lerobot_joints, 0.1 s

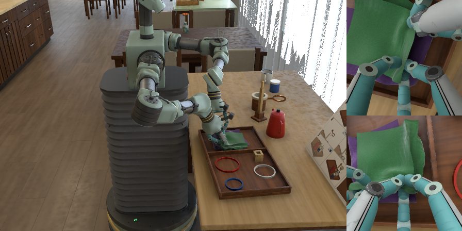R joints 84 95 -105 142 -140 59 -13, 350 -355 56, 47 20 -86, -47 -77 -43, 0, tips 0 -5 148, 5 4 148, -11 6 148. L joints 90 -18 -102 92 -124 70 -31, 341 -279 56, 10 -36 -93, -61 -76 23, 0, tips 0 5 148, 12 -6 147, -5 -3 148. Torso joints 317. Base. Camera 115 -1661 883, 1 88 -47, 100 -3 -2
{"right_j1.pos": 84.0, "right_j2.pos": 94.6, "right_j3.pos": -105.2, "right_j4.pos": 142.0, "right_j5.pos": -140.0, "right_j6.pos": 58.7, "right_j7.pos": -12.7, "right_grip.pos": 0, "right_thumb_x.pos": 0.0, "right_thumb_y.pos": -5.2, "right_thumb_z.pos": 148.2, "right_index_x.pos": 5.3, "right_index_y.pos": 3.6, "right_index_z.pos": 148.0, "right_middle_x.pos": -11.5, "right_middle_y.pos": 5.5, "right_middle_z.pos": 147.6, "left_j1.pos": 90.4, "left_j2.pos": -18.0, "left_j3.pos": -102.5, "left_j4.pos": 91.7, "left_j5.pos": -123.9, "left_j6.pos": 70.2, "left_j7.pos": -31.1, "left_grip.pos": 0, "left_thumb_x.pos": 0.0, "left_thumb_y.pos": 5.4, "left_thumb_z.pos": 147.7, "left_index_x.pos": 11.7, "left_index_y.pos": -5.5, "left_index_z.pos": 146.9, "left_middle_x.pos": -5.3, "left_middle_y.pos": -3.4, "left_middle_z.pos": 147.5, "t1.pos": 317.1, "forward.pos": 0.0, "left.pos": 0.0, "turn_left.pos": 0.0}

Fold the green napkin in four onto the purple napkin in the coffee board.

{"right_j1.pos": 84.7, "right_j2.pos": 92.7, "right_j3.pos": -102.6, "right_j4.pos": 140.6, "right_j5.pos": -133.2, "right_j6.pos": 66.0, "right_j7.pos": -18.2, "right_grip.pos": 0, "right_thumb_x.pos": 0.0, "right_thumb_y.pos": -14.2, "right_thumb_z.pos": 146.2, "right_index_x.pos": 10.3, "right_index_y.pos": 6.6, "right_index_z.pos": 145.0, "right_middle_x.pos": -12.5, "right_middle_y.pos": 6.6, "right_middle_z.pos": 144.6, "left_j1.pos": 88.0, "left_j2.pos": -16.9, "left_j3.pos": -100.4, "left_j4.pos": 89.8, "left_j5.pos": -118.2, "left_j6.pos": 70.0, "left_j7.pos": -35.0, "left_grip.pos": 0, "left_thumb_x.pos": 0.0, "left_thumb_y.pos": 15.4, "left_thumb_z.pos": 146.7, "left_index_x.pos": 12.7, "left_index_y.pos": -7.5, "left_index_z.pos": 144.9, "left_middle_x.pos": -11.3, "left_middle_y.pos": -6.4, "left_middle_z.pos": 144.5, "t1.pos": 317.1, "forward.pos": 0.0, "left.pos": 0.0, "turn_left.pos": 0.0}
